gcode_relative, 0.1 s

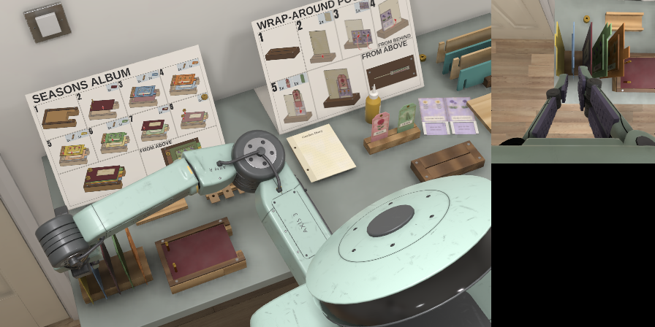R 636 382 192, 45 -3 -89, -5 -100 1, 16. Base. Camera -224 288 1337, 62 -19 -76, -39 -92 -9

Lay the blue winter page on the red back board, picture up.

G91 G1 X2.6 Y-0.9 Z-5.1
